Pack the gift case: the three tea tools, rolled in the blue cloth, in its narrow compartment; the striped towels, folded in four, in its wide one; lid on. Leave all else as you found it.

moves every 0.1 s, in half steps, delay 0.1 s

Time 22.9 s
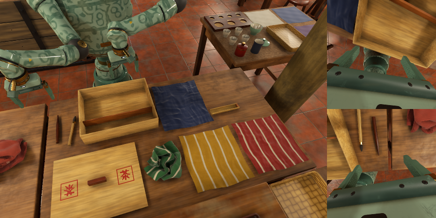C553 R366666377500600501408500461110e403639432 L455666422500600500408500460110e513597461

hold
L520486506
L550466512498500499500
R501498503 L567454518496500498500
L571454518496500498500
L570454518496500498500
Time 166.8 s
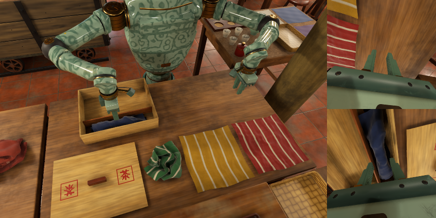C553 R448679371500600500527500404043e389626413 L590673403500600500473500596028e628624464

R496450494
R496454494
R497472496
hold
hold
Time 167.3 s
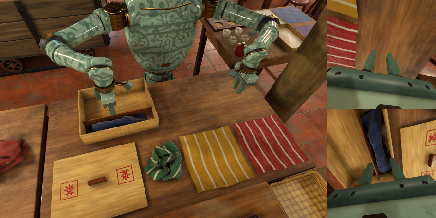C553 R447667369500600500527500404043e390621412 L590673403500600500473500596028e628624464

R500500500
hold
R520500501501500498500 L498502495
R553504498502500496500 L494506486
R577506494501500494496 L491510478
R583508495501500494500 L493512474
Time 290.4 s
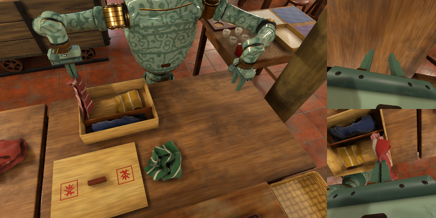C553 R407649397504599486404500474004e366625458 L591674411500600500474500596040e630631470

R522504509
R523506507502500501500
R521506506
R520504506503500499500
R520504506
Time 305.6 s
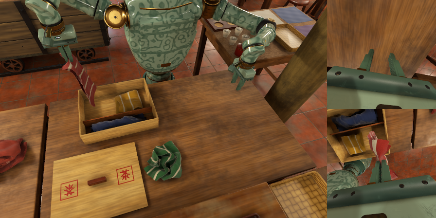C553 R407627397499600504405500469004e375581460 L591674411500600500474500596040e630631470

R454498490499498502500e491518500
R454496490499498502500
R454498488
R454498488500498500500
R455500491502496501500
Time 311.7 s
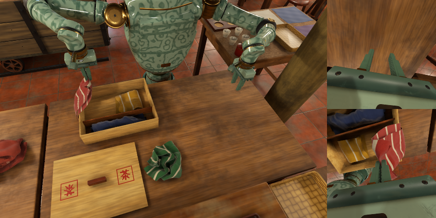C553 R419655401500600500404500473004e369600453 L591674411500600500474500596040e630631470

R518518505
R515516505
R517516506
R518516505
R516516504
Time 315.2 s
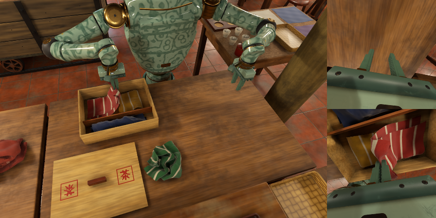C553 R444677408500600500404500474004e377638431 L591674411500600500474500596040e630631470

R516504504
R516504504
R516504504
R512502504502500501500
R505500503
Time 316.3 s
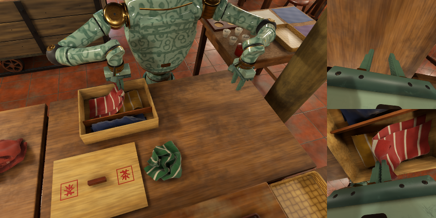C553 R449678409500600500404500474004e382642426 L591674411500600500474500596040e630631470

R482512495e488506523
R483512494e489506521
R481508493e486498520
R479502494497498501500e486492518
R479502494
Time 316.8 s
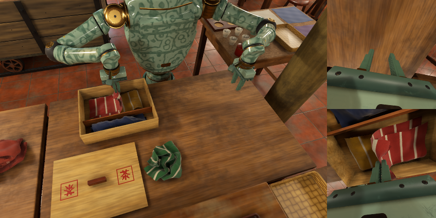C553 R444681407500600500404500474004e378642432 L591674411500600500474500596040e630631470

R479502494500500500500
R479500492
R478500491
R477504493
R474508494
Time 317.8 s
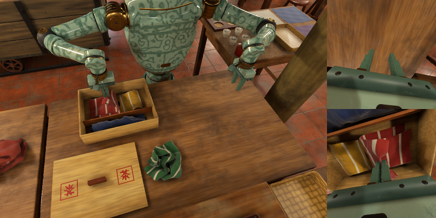C553 R431684402500600500404500473004e371632442 L591674411500600500474500596040e630631470

R480514494e496514516
R482514495
R482514495
R482516495
R482516495
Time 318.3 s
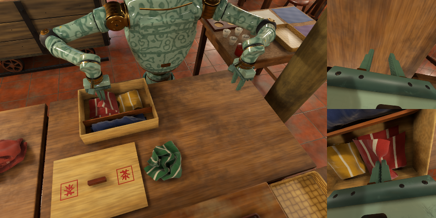C553 R426688401500600499404500473004e370636447 L591674411500600500474500596040e630631470

R484514496
R484514496
R484518496
R487520498
R487520498
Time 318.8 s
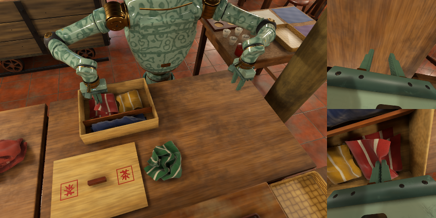C553 R421693399500600499404500473004e370642451 L591674411500600500474500596040e630631470

R488518496
R490518497
R489518499e505520512
R493510501e507520508
Re504506502
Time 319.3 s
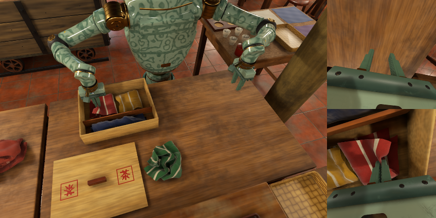C553 R418698399500600499404500473004e371647454 L591674411500600500474500596040e630631470

R500500500
hold
hold
R495500497500500500511
R488500496500500500526
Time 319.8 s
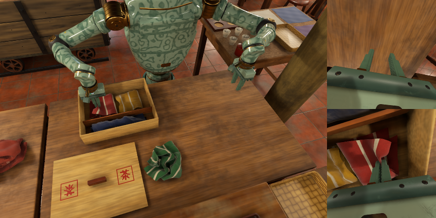C553 R418699398500600499404500473004e372648454 L591674411500600500474500596040e630631470

R486502497
R484504496502500501515
R485502495
R487498495
R492484498
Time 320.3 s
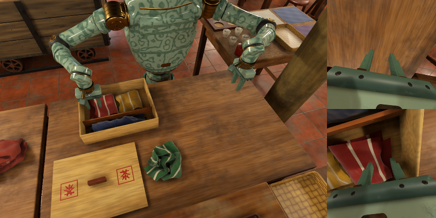C553 R414699397500600500404500473045e372648455 L591674411500600500474500596040e630631470

R496468500
R498462499
R498462499
R500456500498500499500e495486497
R503452499496500498500
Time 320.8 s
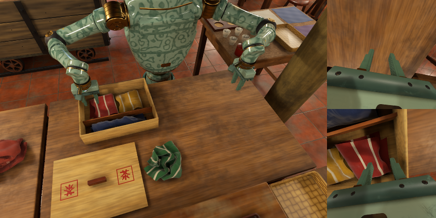C553 R413691396500600500404500473045e370643454 L591674411500600500474500596040e630631470

R504452497496500498500
R502452496496500498500
R501450498496500498500
R503454499496500500500
R503472499
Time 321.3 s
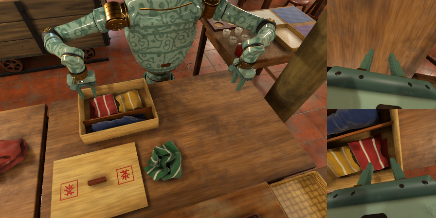C553 R413678396502600496404500473045e369638453 L591674411500600500474500596040e630631470

hold
hold
hold
B500499500
B502491500
B504478500
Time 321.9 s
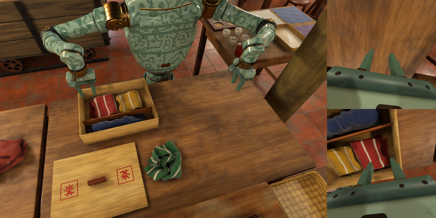C553 R414675395501600495404500473045e368637452 L591674411500600500474500596040e630631470

L495498497500500500500 B506464500
B508456500
B509454500
B507460500
B505470500
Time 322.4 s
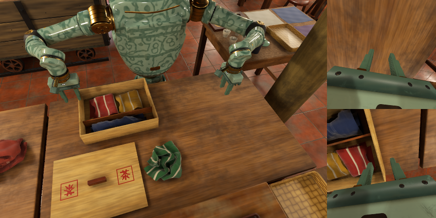C553 R396675387501600495404500473045e351637444 L573673402500600500474500596040e612632461

B503484500
hold
R505496503
hold
hold
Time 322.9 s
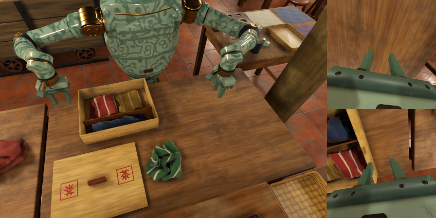C553 R389675383501600495404500473045e343637440 L566674398500600500474500596040e604631458

hold
hold
hold
Re503514499
Re512536495
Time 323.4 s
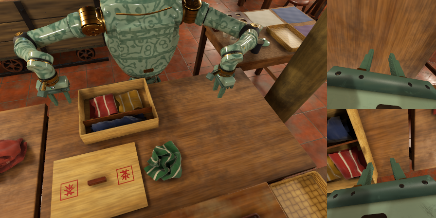C553 R388675383501600495404500473045e343637440 L566674398500600500474500596040e605631458

Re514546494
Re517546493
Re520546492
Re520542492
Re518538491
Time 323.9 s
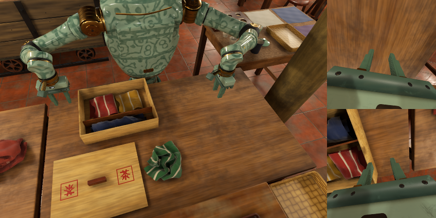C553 R388675383501600495404500473045e347648439 L566674398500600500474500596040e604631458

hold
hold
hold
hold
hold
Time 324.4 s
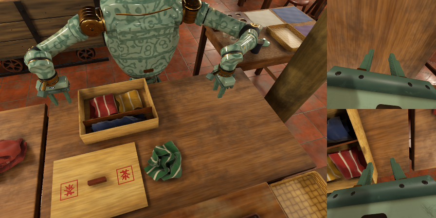C553 R388675383501600495404500473045e349653438 L566674398500600500474500596040e605632458

R523502482498486499500 L480502481496500503500
R546502463496474500500 L460504464492500507500
R552504455494470499500e519500449 L455504457491500509500
R554504456493468496500e519498454 L457504458491500509500
R553502458493468496500e524502454 L456504459491500509500
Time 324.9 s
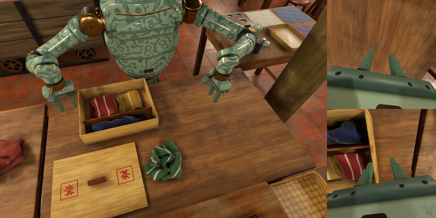C553 R396676377502600493409499458045e352653429 L559674392496600495474503596040e601634452

R553502458492468498500e528506454 L456504459491500509500
R554502456492468498500e530508455 L455504457489500508500
R554502456493470496500e532508456 L455504457489500508500
R553502458493470496500e535508457 L456502459491500509500
R553502458493468496497e538510461 L456502459491500509500
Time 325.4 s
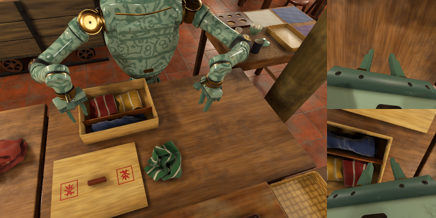C553 R412677364508599488427497432045e360654416 L545676378487598486473510596040e594639443

R556504457493468496500e547518461 L457504458491500509500
R556504457492468498500e549520462 L457504458490500506500
R555504458492470498500e548516464 L456502459490500506500
R555502458492470498500 L454502458491500509500
R555502458492468498500 L456502459491500509500
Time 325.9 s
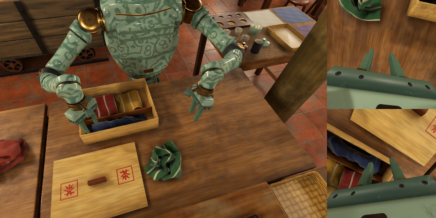C553 R425678353513598486448495415042e372657405 L534677368481596479472515595040e585643435

R553502458493468496500e553510471 L456504459489498508500
R553502458493468496500 L457504458489498508500
R553502458492468498500 L457502458491500509500
R555504458492470498500 L456502459491500509500
R555504458492470498500 L456502459489500508500
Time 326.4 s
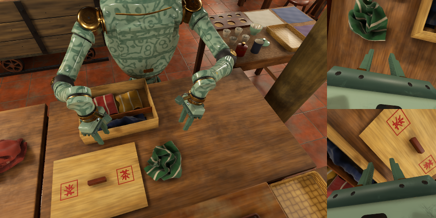C553 R442679340520597485478490403042e388660397 L521678354472592471470521593040e575647429

R554504460492468498500 L456502459489500508500
R554502460493468496500 L457502458491500509500
R555502458493470496500 L455502457491500509500
R555502458492470498500e569490484 L456502459489500508500
R552502459492470498500e567484483 L456502459489500508500
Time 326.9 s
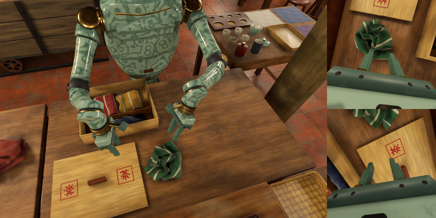C553 R455681329526596487504485401042e407660391 L510679343466587464469526592040e563649423

R550502463492470498500 L459500461489500508500
R530502477494482499500 L474500476
hold
R502498501
hold
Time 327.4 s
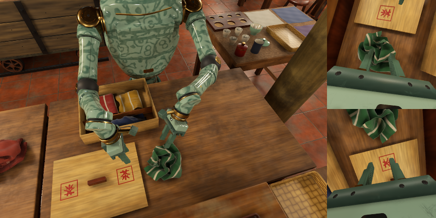C553 R465681322529595487524480405042e418656388 L501680335462583459468530590040e555649420

R500500500500500500500 L500500500500498500500
L494504490503488504500
R499498502 L488508480508476506497
L484510478508472506500
L486512479507472508500
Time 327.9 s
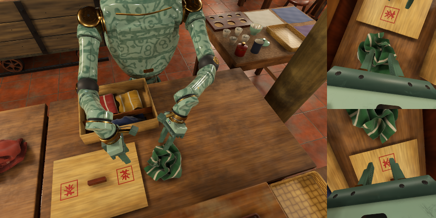C553 R465681322529595487523480405042e418656388 L500681332464583457456525586037e553649419

L487512478507472508500
L485512477508472506497
L484512478508474506500
L486512479507474508500
L486512479507472508500
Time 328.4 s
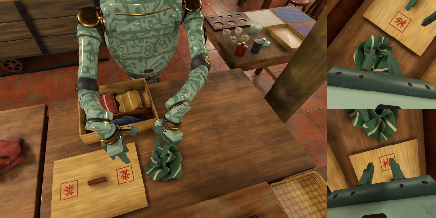C553 R465682322529595487523480405042e418656388 L496685326470584455433515573034e543646416

L488510480506474505500
L492504489503484504500
L497500496
hold
hold
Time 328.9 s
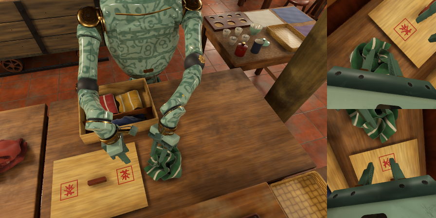C553 R465681322529595487523480405042e418656388 L494687322473585454422509562034e535643415

L496508495
L491518491
L488522487501502498500
L493520487
L493514492
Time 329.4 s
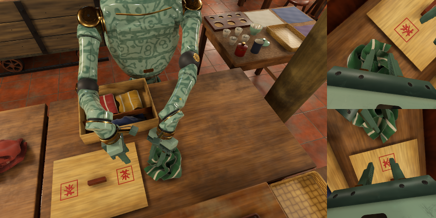C553 R465682322529595487523480405042e418656388 L492691320473585455423509563034e528640414

L497508496e448462500
L499504502e465474502
Le486490502
hold
hold
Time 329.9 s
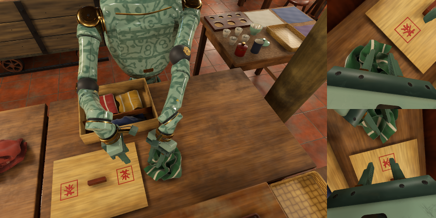C553 R465681322529595487523480405042e418656388 L491693319473585454423510563034e518632414

L499500493495496504500e537532499
L499502493490494506500
L500506496489494508500
L497504496489496508500
L496502498493498505500
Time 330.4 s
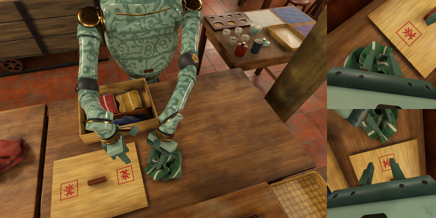C553 R465682322529595487523480405042e418656388 L491695318471581448420510560034e527641415

hold
hold
L502498501500500500488
hold
hold
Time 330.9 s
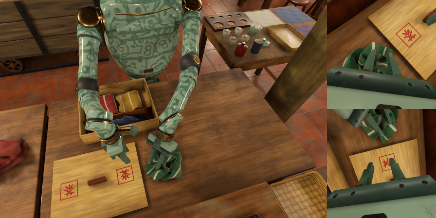C553 R465681322529595487523480405042e418656388 L491695317471579446420510559021e530643415

hold
L499498502500500500489
hold
hold
L500500500500500500495
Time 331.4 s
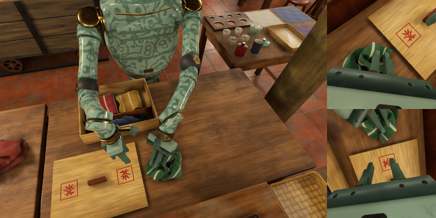C553 R465682322529595487523480405042e418656388 L491695317471579446420510559011e530643415

L500498500500500500495
hold
hold
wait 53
L501500503
hold
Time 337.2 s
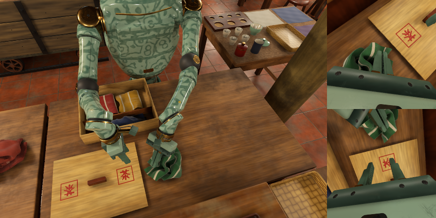C553 R465682322529595487523480405042e418656388 L491695317471579446420510559002e529643415

L501496503497500501500
L506486505
L512478508e525514504
L513474509e525510504
L515476510500502500500e528506503
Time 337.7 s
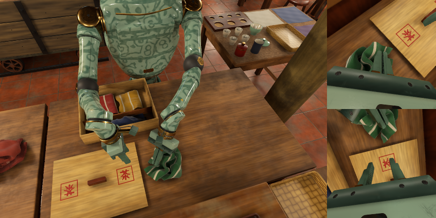C553 R465681322529595487523480405042e418656388 L493692319470578446420510559002e534646416

L520480513498510495500e534508504
L524486515496516491500
L527488514494520490500
L529488515492520489500
L528488516492520489500
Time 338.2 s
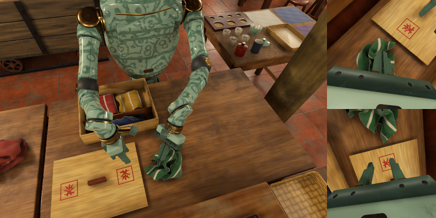C553 R465682322529595487523480405042e418656388 L499687322469578446429518568002e544648417

L528488516495520488500
L529486515495520488500
L525488513494518490500
L515492510496512494500
hold
